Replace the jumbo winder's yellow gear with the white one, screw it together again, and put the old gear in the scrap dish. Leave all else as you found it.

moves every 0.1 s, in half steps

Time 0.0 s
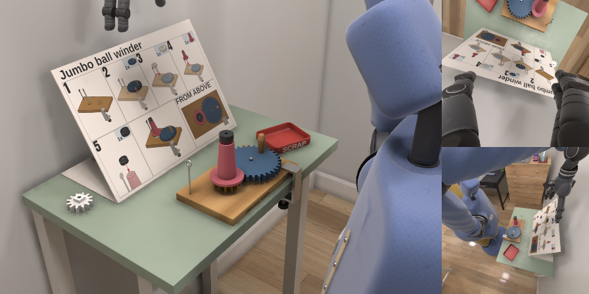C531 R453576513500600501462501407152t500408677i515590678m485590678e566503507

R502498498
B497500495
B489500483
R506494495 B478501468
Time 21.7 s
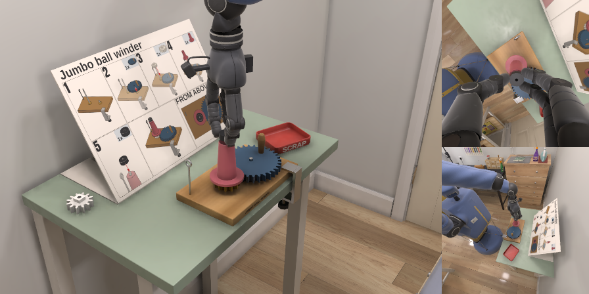C531 R499625468500600500472500596019t500478676i515521678m485519678e614499462

R500496496500506500500t500501500i500499500m500499500e498506522
R500496496500510500500t500499500i500501500m500501500e499508528
R500498496500518500500t500497500i500502500m500502500e496512539
R498498496500550500500t500496499i500504499m500503499e491530585
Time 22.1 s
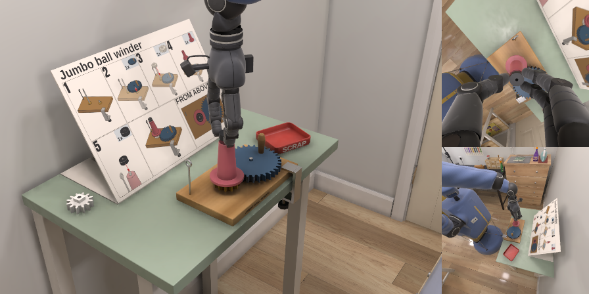C531 R499625468500600500480500598023t500477677i515522679m485522679e614500467

R498498498500582500500t500496499i500505499m500505499e483554630
R498500502500596498500t500497500i500504500m500504499e479554613
R500500500500600498500i500502500
R497496494502600498500m500501500
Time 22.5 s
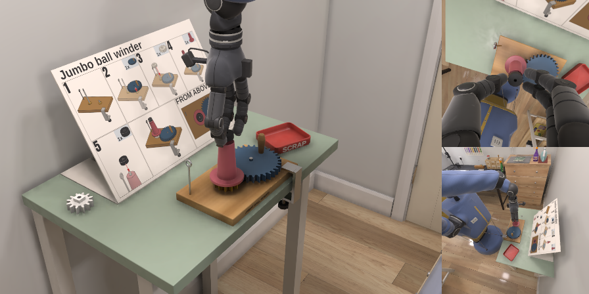C531 R498625469500600499537501593031t500473676i515527678m485526678e611510489

R498496496500598498500
R498500498500598500500e486522536
R500500500500600500500
R500498498500600498500
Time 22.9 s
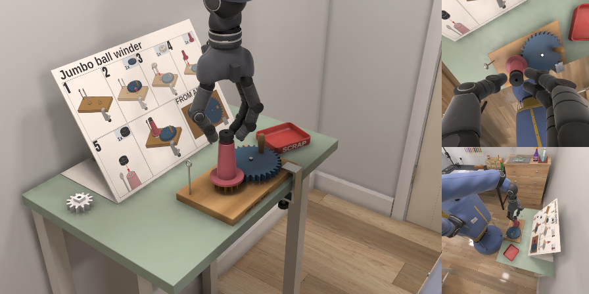C531 R498624468499600500594501533032t500472677i515527678m485527678e608515497

R500498500500598498500e487522527
R500500500500596498500
R502498498500594500500
R500498498500590500500e490516521
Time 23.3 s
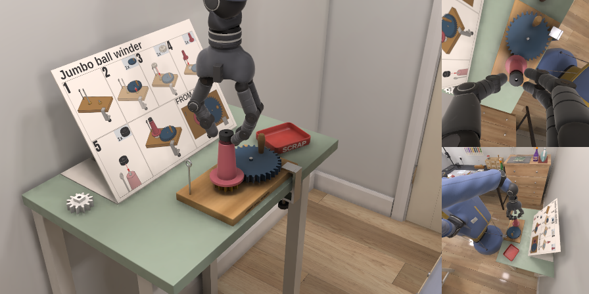C531 R498625469499600500592500461032t500472677i515527678m485527678e606520504

R500498498500590498500e495506507
R502498498500594498500
R502498498500598498500e490520523
R500498498500598500500
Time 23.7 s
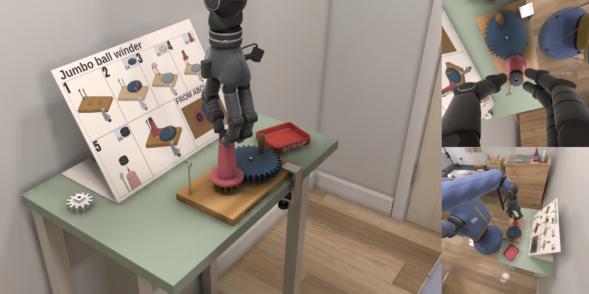C531 R498624469500600500544500410032t500472677i515527678m485527678e605523507

R500498498500598500500e488522523
R502498498500596498500
R502498496500596498500
R502500496500596500500e490520521
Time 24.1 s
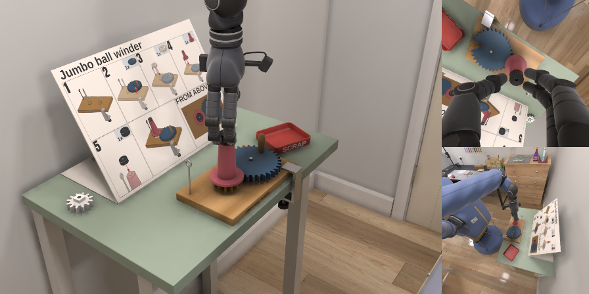C531 R499624469500600500473500404032t500472677i515527678m485527678e602527512

R502498498500594500500
R502498498500594500500
R500498496500594498500e490520517
R502498496500594498500e491514511
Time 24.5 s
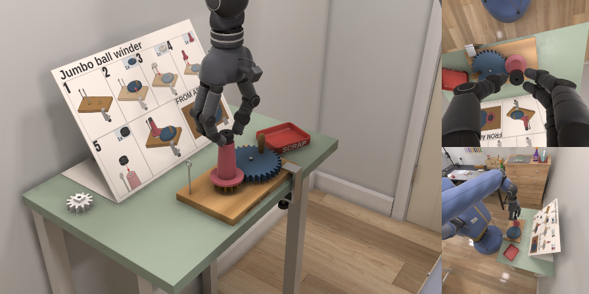C531 R499625469500600500416500446032t500472677i515527678m485527678e600531516

R501498494500590500500e504494496
R502498496500588500500e505492493
R499496494500590500500
R498500496498592500500e492518517
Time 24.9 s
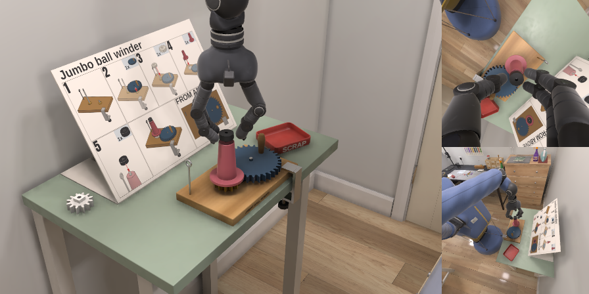C531 R499624468500600501401500512032t500472677i515527678m485527678e600531516

R500500498498576500500
R502498498500538500500
hold
R500498496500500500500
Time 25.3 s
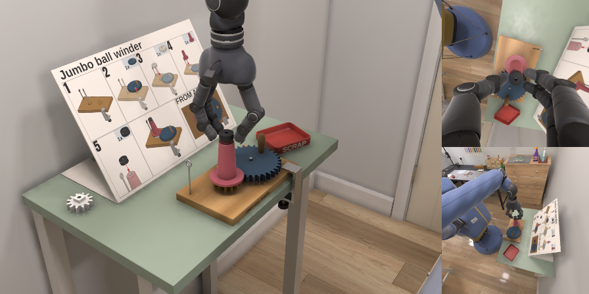C531 R499625468500600500410500545032t500472677i515527678m485527678e599533517

R500498496
hold
Rt500505500i500496500m500496500
R500498496502496500500e505490489
R500498496502494500500t500505500i500496500m500496500e508482483
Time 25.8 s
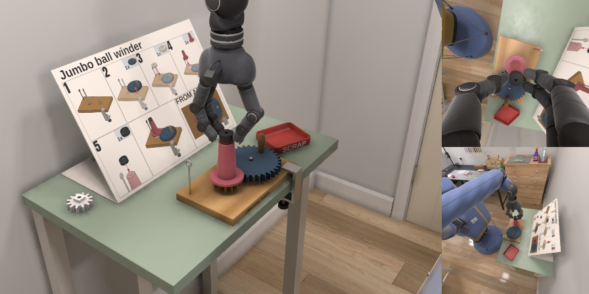C531 R499625468500600500410500544026t500476677i515524678m485524678e600532516

R500496496500494500500t500501500i500496500m500496500e511482485
R500496498500478500500t500500499i500496500m500496500e511484489
R500498500500442500500i500496500m500496500
R500498500500414500500i500495500m500496500e513484485
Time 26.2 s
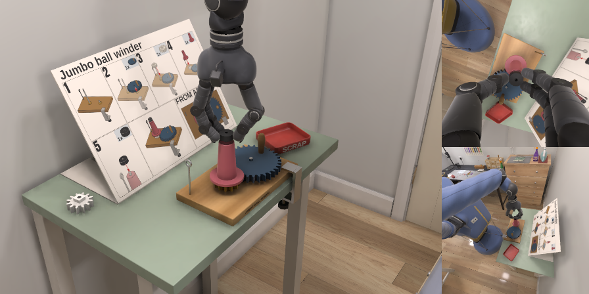C531 R499625468500600500403500522022t500476676i515521678m485520678e602528513

R500498500500406500500t500502500i500499500m500500499
R502496498500406502500t500506499i500497499m500499500e514482482
R500498498500404502500t500509497i500494497m500497498
R500496498502404500500t500509497i500493497m500495498e510482479
